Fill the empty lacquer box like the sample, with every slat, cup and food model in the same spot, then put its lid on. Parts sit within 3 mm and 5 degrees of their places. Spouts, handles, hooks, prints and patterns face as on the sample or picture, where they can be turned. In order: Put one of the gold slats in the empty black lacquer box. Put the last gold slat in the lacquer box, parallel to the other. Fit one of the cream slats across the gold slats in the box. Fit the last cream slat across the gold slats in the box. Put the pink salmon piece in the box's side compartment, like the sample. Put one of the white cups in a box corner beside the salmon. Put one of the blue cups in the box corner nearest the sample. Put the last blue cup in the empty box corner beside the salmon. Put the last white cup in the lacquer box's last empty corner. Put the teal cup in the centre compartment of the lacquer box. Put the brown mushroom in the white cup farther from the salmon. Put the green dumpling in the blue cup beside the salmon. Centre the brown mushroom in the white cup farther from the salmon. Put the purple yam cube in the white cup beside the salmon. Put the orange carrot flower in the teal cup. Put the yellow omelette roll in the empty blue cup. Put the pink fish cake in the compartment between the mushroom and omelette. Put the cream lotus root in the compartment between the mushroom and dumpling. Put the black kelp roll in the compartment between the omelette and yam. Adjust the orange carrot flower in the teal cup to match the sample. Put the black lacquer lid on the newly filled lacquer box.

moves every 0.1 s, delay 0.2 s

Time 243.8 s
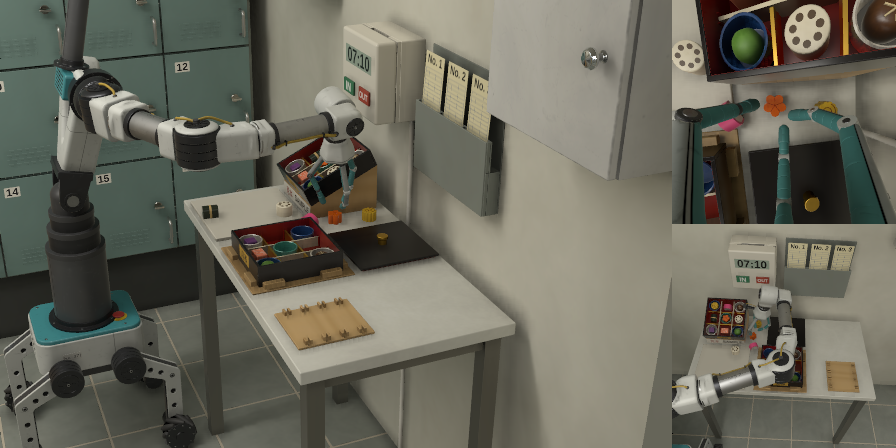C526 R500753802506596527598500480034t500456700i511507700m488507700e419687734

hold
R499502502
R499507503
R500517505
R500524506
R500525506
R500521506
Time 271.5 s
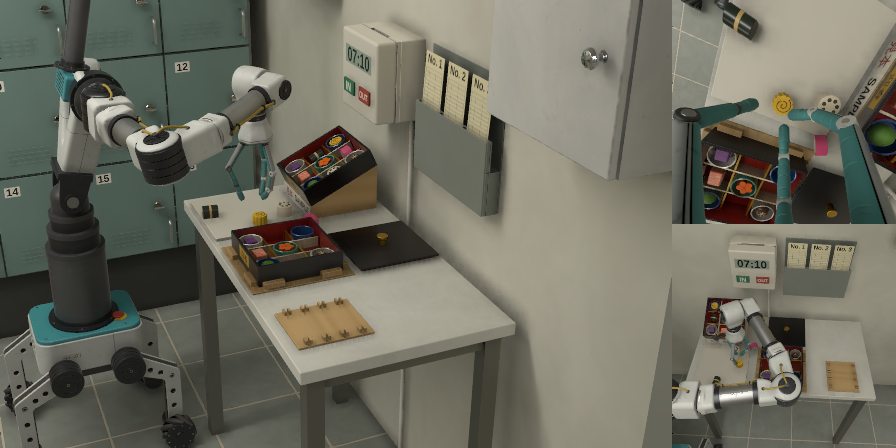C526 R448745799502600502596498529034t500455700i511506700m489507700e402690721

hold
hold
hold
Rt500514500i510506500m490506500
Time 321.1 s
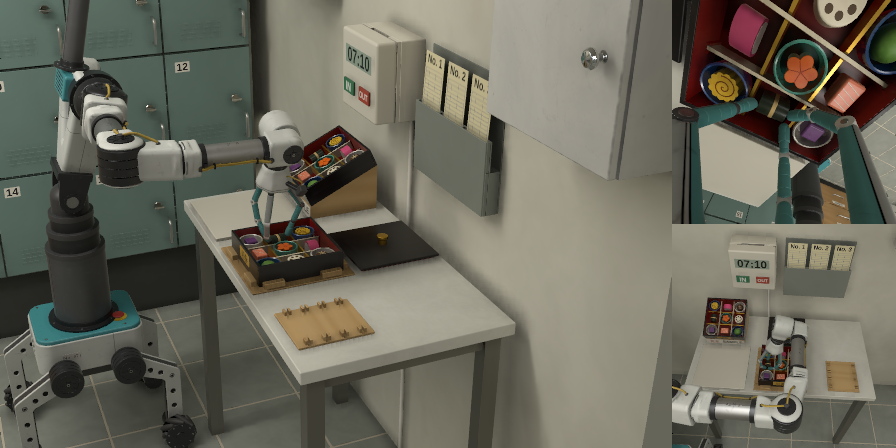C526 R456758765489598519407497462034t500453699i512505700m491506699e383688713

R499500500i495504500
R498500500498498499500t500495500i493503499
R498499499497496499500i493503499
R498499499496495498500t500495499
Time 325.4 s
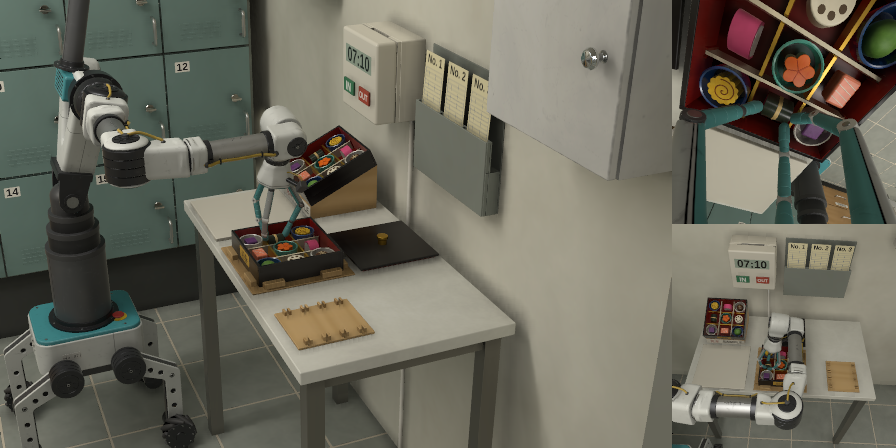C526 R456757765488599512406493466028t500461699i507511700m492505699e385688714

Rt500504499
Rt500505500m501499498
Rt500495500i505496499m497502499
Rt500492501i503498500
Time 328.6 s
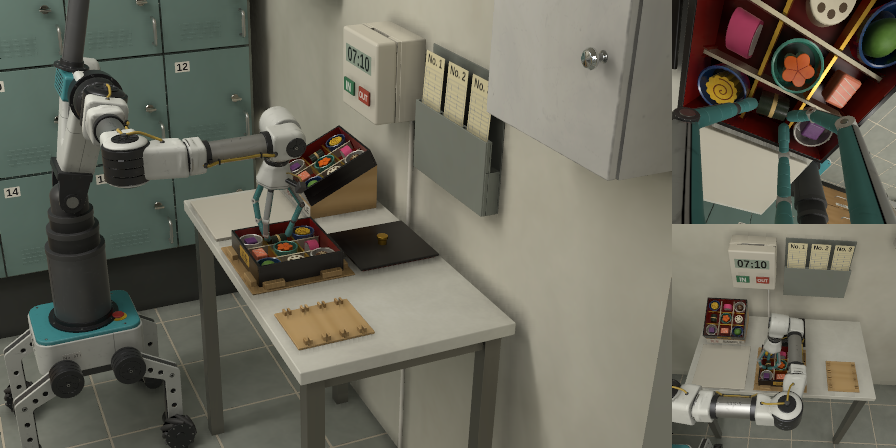C526 R456758765488599512406493466032t500454700i509505699m490505700e385688714

R498499496501488497500
R499499498501491498500
Rt500496500
Rt500499500
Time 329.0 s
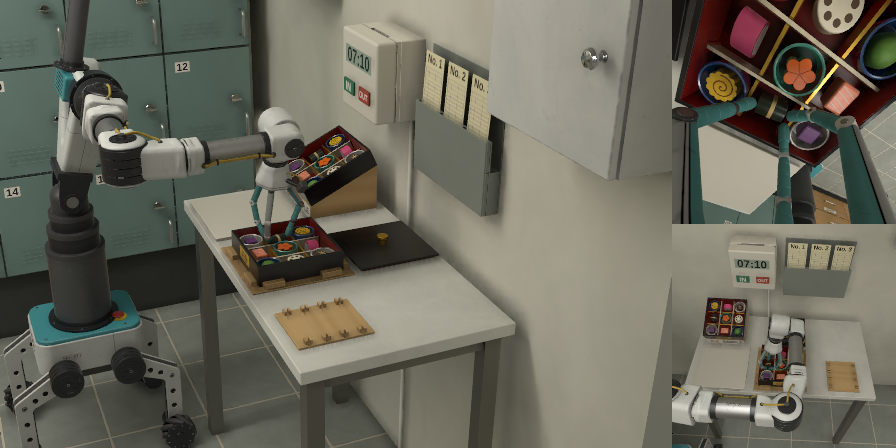C526 R456758763490599512411496455034t500451699i509505699m490505700e383688713

Rt500501500
Rt500502500
Rt500503500
Rt500507500i498499500m502499500
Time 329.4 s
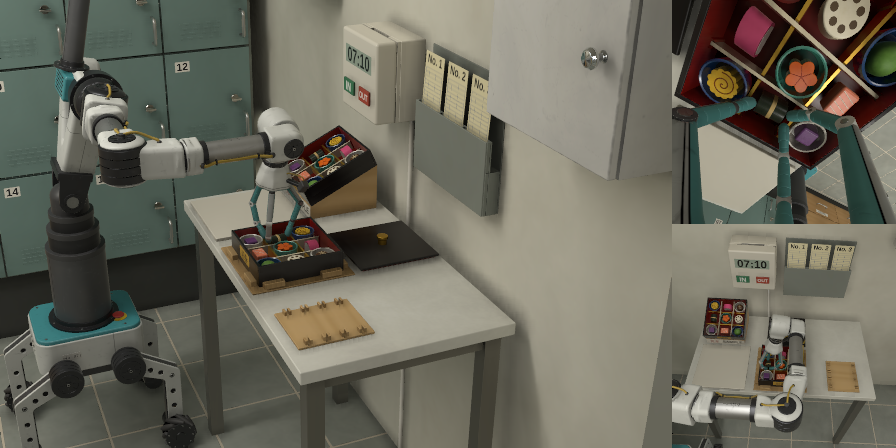C526 R456758763490599512412497453033t500452699i509505699m490505700e383688713

hold
Rt500507500
Rt500508500i497498500m503498500
Rt500509499i496496500m504497499
Ri496496499m505496498
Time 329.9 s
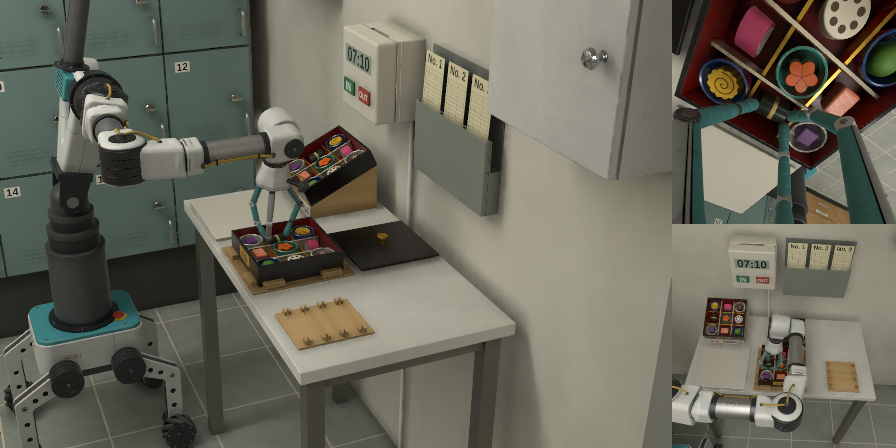C526 R456758763490599512412497453030t500456700i509506700m491505700e383688713

Rt500509499m504495498
Ri497497499m504494498
hold
hold
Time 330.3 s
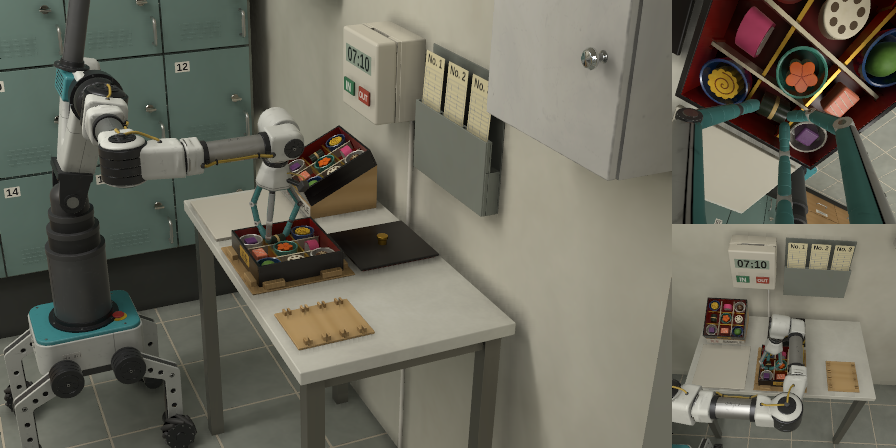C526 R456758763490599512412497453028t500457700i509506701m492505700e383688713

R498498500
R498497500
R498496500
R498495501
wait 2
R499497502499504500500t500506500m500499500
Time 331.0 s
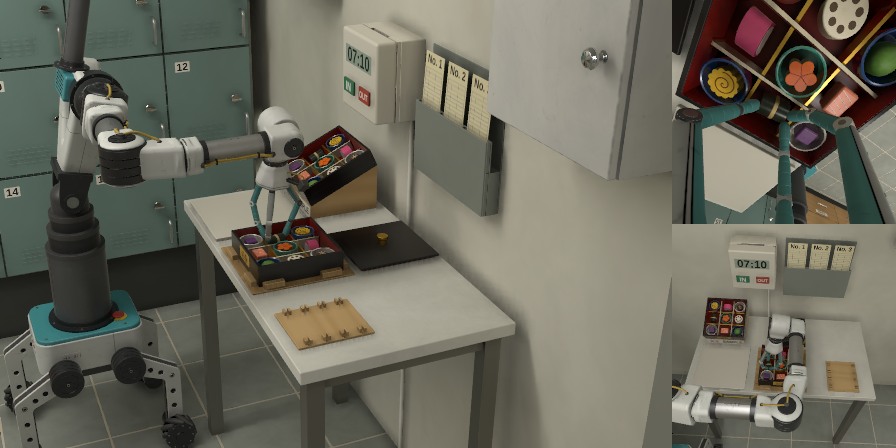C526 R456757763490599512412497453028t500458700i509506701m493505700e383688713

R500498503499507501500t500508499m500498499
R500498504499510501500t500509499i497497499m499497499
R500499505499511502500t500509499i498496499
Rm500499499
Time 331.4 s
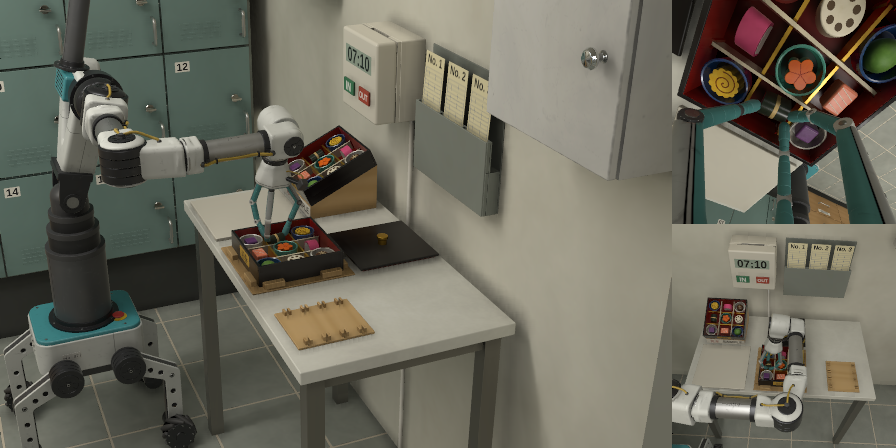C526 R456757764490599512410496457028t500459700i508508701m492504700e384688713

Rm501500499
R499500501
R499501501
R499502501
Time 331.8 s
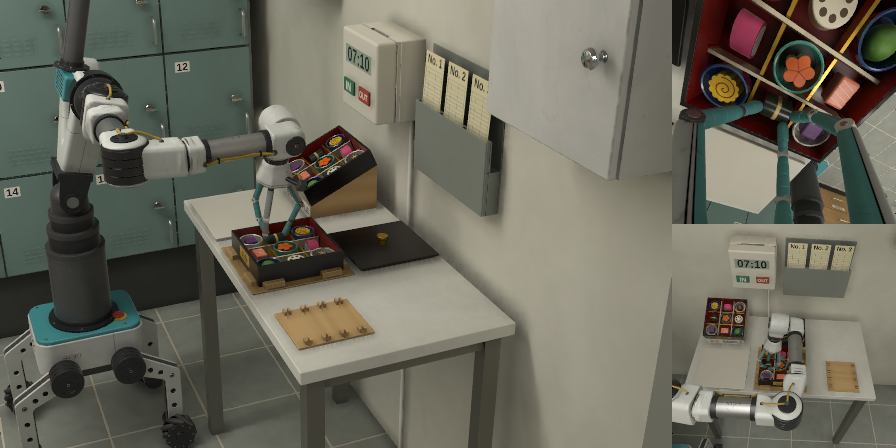C526 R456757764489599512407494464028t500462700i509510702m492503699e384688714

R499503501t500501500m501502501
Rm503502501
Ri499496500m504502501
Rt500505499i499497500
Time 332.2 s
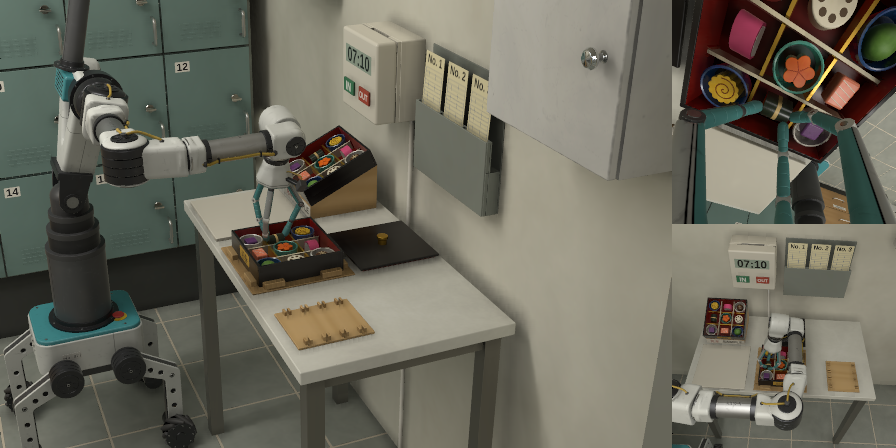C526 R456757764489599512407494464028t500461700i509510701m492504699e385688714

Rt500506499
Rt500507499m502499500
hold
Rt500493500i502498499m497502500
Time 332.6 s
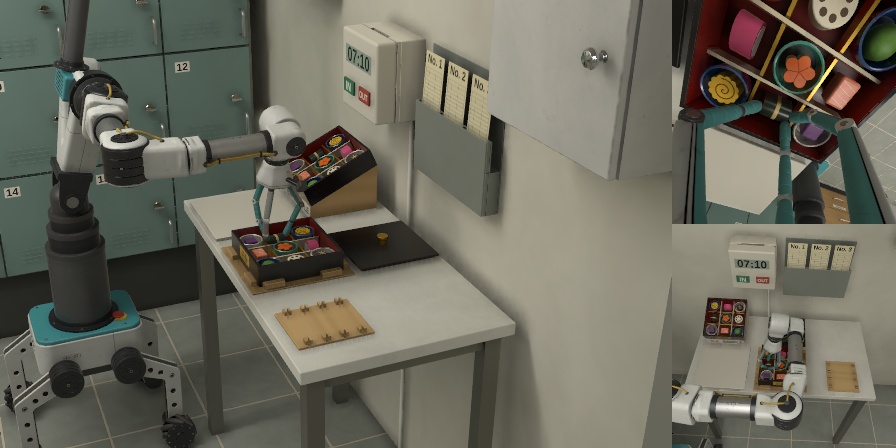C526 R456757764489599512407494464027t500461700i508509701m494506700e385688714

Rt500492501
Rt500491501
Rt500495500
hold
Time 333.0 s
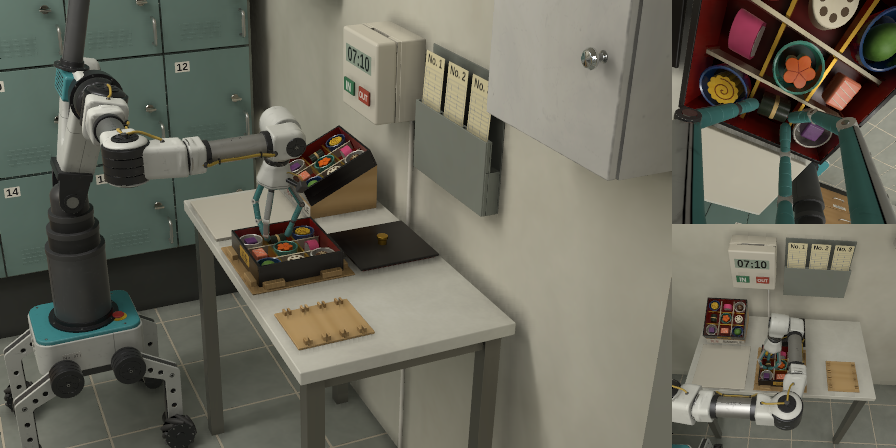C526 R456758764489599512407494464033t500454700i508508699m491508700e385688714

Rt500497499m501499500
Rt500499499
Rt500499499
hold
Rt500500501
Rt500501501
Rt500502501
Rt500502501
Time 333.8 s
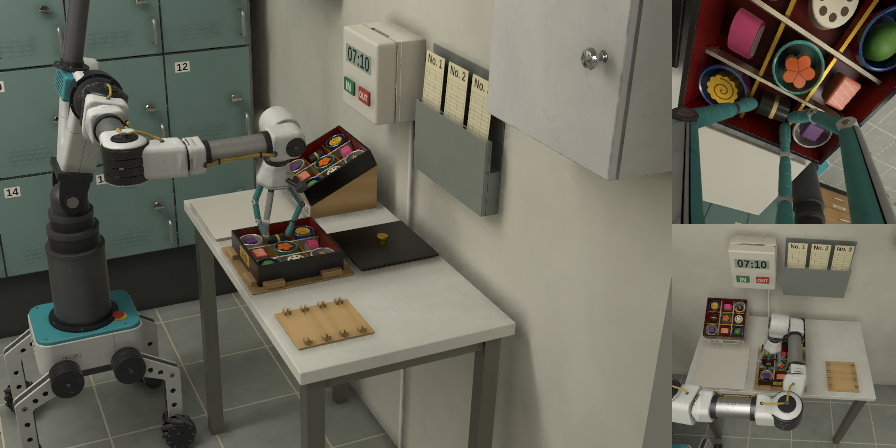C526 R456758764489599512407494464032t500454700i508507699m492507700e385688714

Rt500500501
Rt500499500
Rt500498499i502497501m499499499
Ri503495501
hold
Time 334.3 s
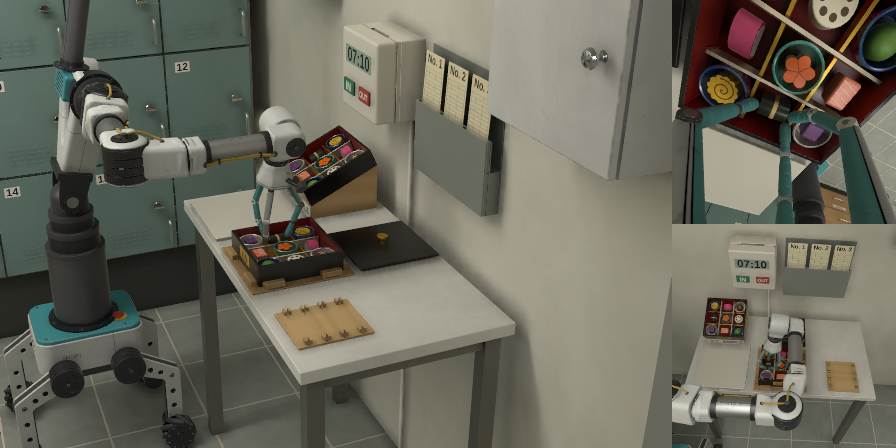C526 R456758764489599512407494464032t500455700i508507699m492507700e385688714

Rt500497500i499498500
Rt500496500i497500500
Rt500495500i496501499
Rt500494500i496502498
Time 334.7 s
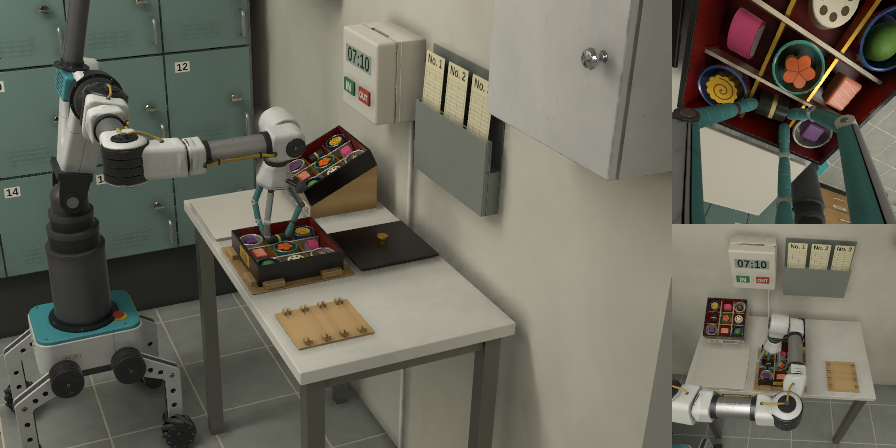C526 R456758764489599512407494464033t500454699i511504700m491506699e384688714

Rt500494500
Rt500493500i501500500
Ri503499501
hold
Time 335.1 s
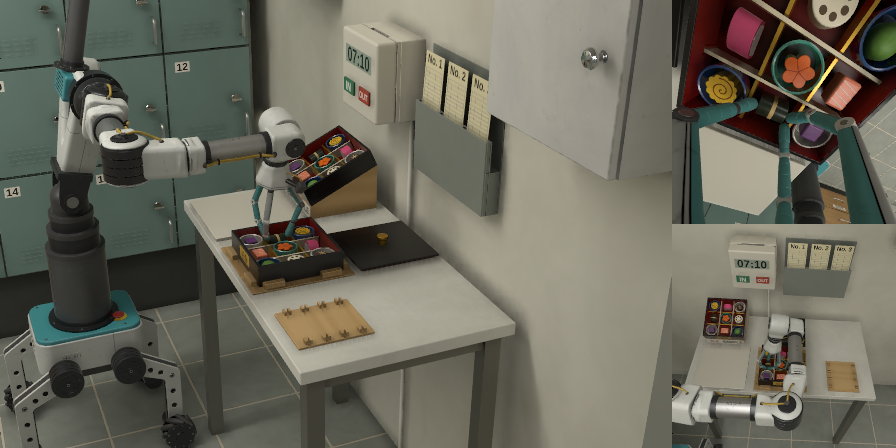C526 R456758764489599512407494464031t500453699i507506699m491506699e384688714

Rt500494501
Rt500495500
Rt500495500
Rt500496500
hold
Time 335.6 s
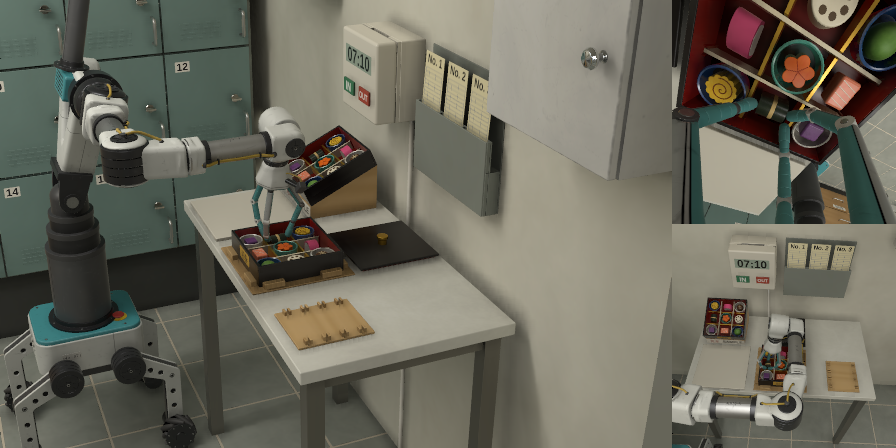C526 R456758764489599512407494464032t500453699i509505699m491506699e384688714

R499498500500497499500t500496501
R499498499500494498500
R498498498501491497500
R498498498501491497500t500497500
R498498499501493498500e498504499
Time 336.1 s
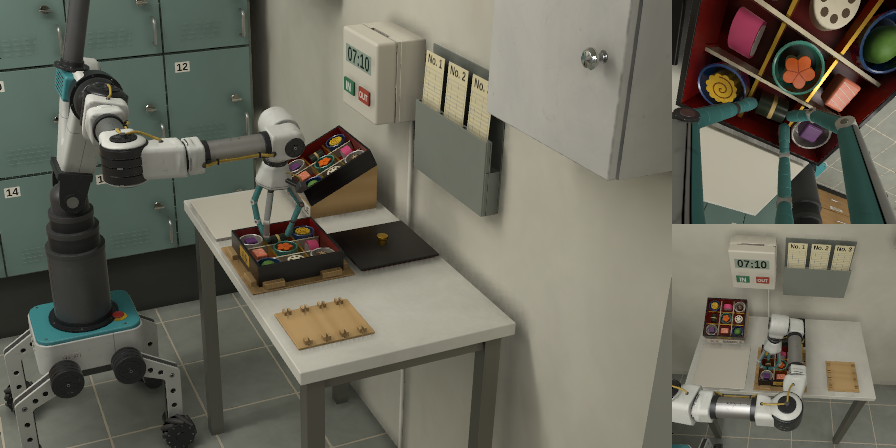C526 R456758764490599512408495461033t500453700i509505699m491506699e384688714

Rt500499499
R499499500t500501499
Rt500502499
Rt500502500
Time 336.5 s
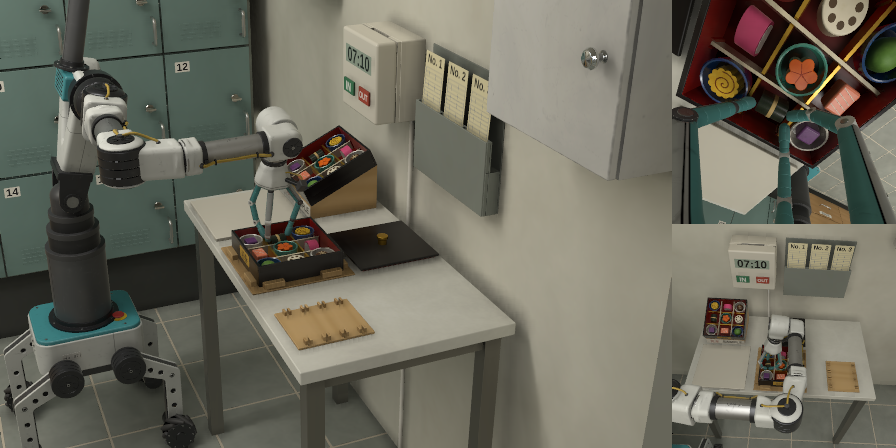C526 R456758764491599512411497454034t500451699i509505699m491506699e383688713

hold
hold
Rt500506500i499499500m502498500
hold
Rt500506500i498499500
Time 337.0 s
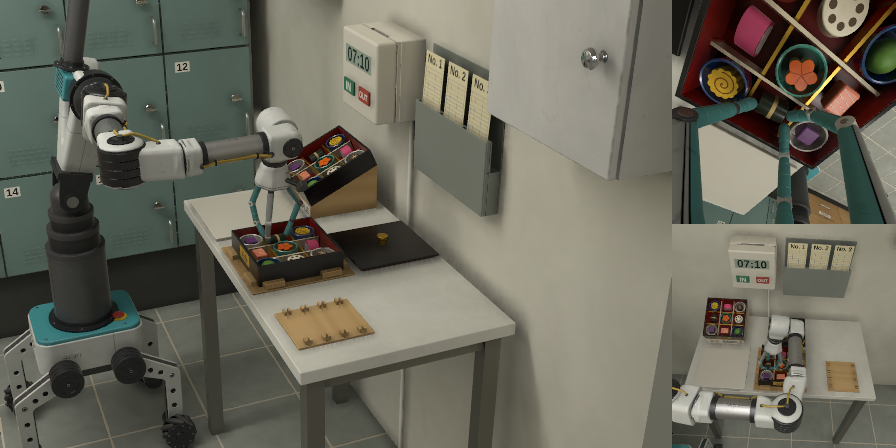C526 R456758763491599512411497454032t500453699i509505699m491506699e383689713

Rt500506500i497498500
Rt500506500
Rt500507500i497497500m502497500
Rt500508499i497496499
Rt500509499m502496500
Rm502496499
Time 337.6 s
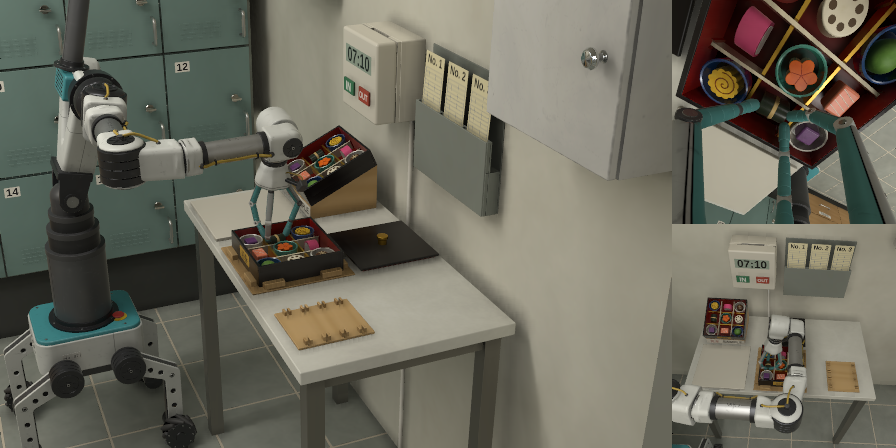C526 R456758763491599512411497454029t500457700i508506700m492505700e383689713

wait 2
R498498501
R498497501
R498495501
R499495500
R499495500
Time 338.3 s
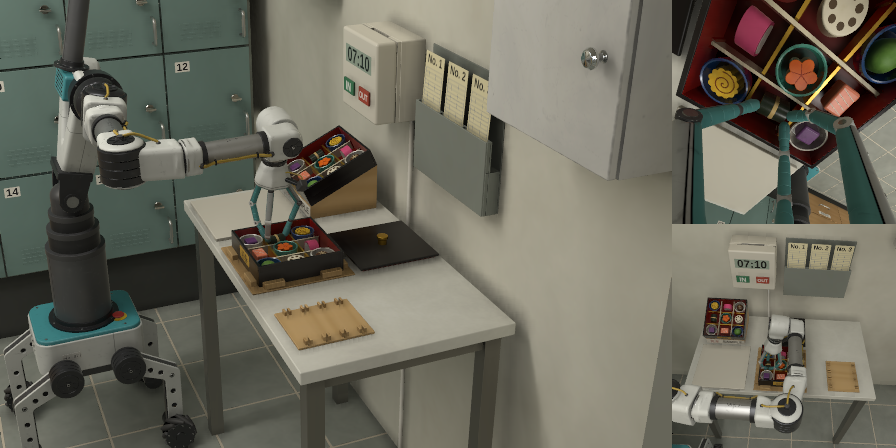C526 R456757763491599512411497454028t500457700i508506700m492505700e383689713

hold
R500498502499503500500
R500498503499506501500
R500499504499508501500
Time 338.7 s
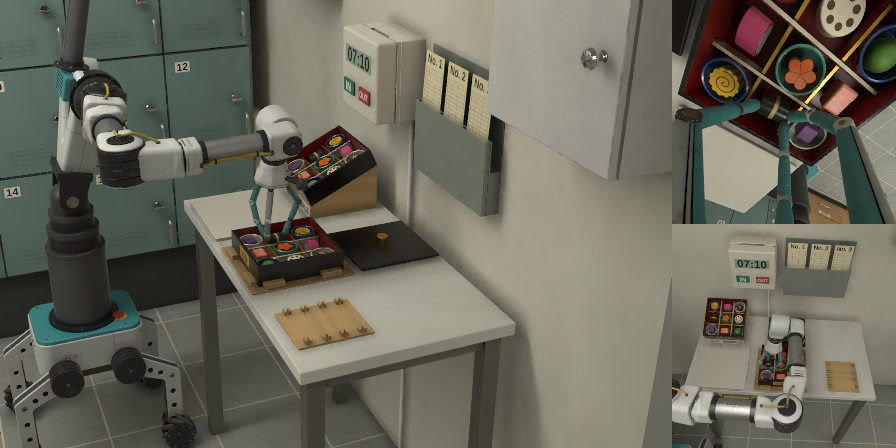C526 R456757763491599512411497454028t500458700i508506701m492505700e383688713

R500498503500508502500
R500498503500506501500
R499499502
R499500501
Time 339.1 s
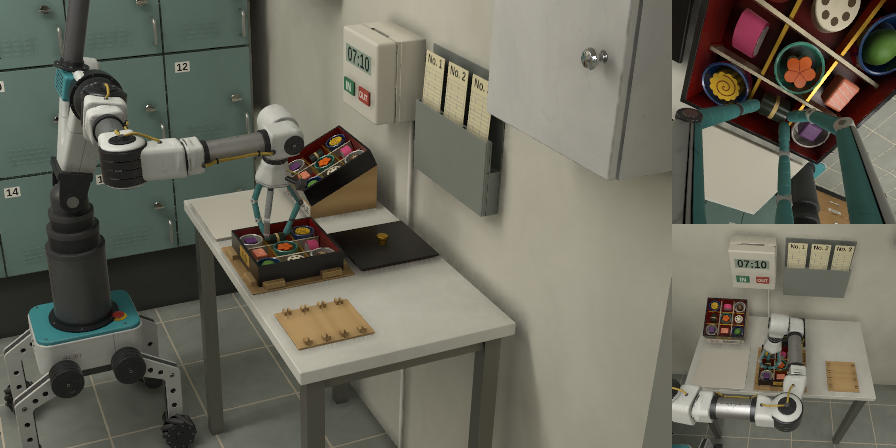C526 R456756764490599512408496462028t500458700i508506701m492505700e384688713

R499501501
R499502500
R499502501
hold
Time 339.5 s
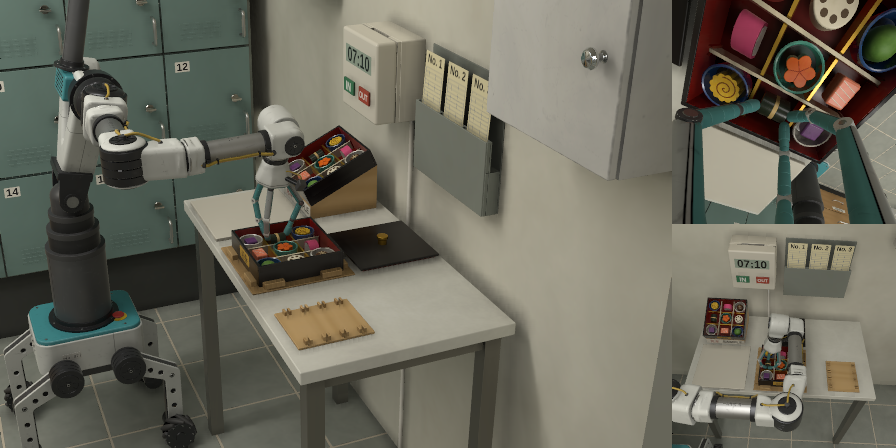C526 R456757764490599512407495463028t500458700i508506701m492505700e384688713

R498500501
hold
hold
Rt500506500m500499499
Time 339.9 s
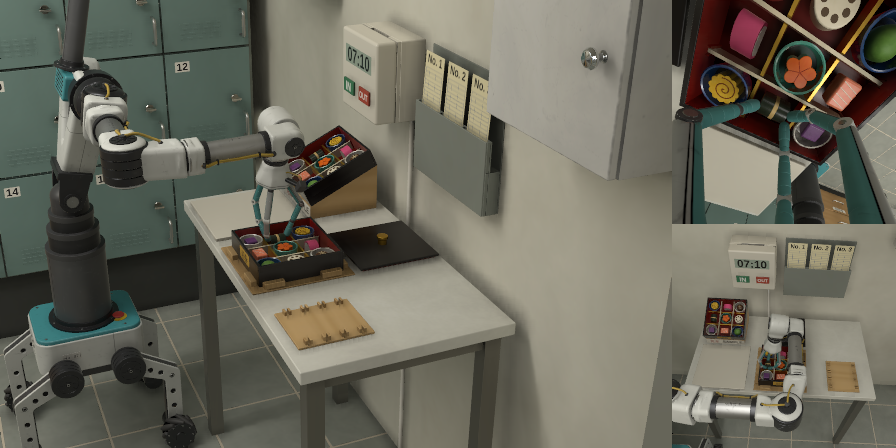C526 R456758765490599512407495463028t500457700i508506701m492505700e384688713

Rt500507500
Rt500499500i504500499m497501499
R499499500t500495499i504499499m496501500
Ri505498499m496502501
Rt500495499i505498499m499501501
Rt500497501i501501500m502500501
